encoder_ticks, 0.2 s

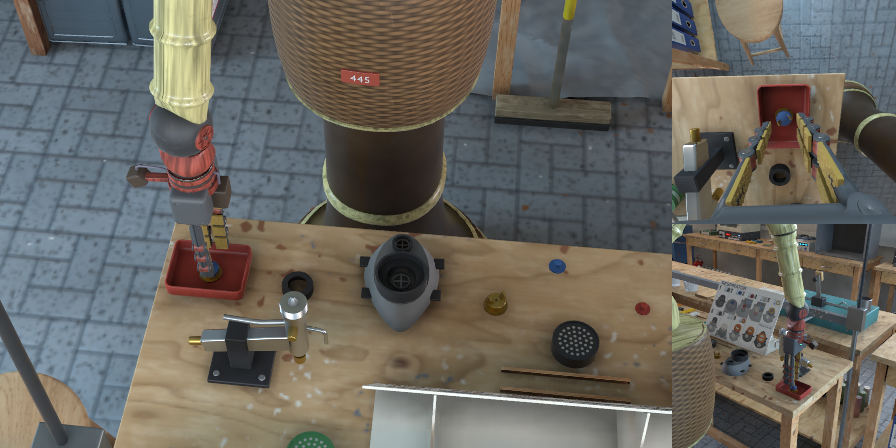R joints 21 32 47 86 2 15 -118, 498 -175 61, 0 1 -100, -100 -9 0, 42. Torso joints 430. Camera 1411 260 1405, -59 -15 -79, -21 98 -4
2284,2416,2584,3022,2069,2214,706,42,430

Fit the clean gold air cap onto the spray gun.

2236,2362,2587,3067,2065,2221,681,42,430
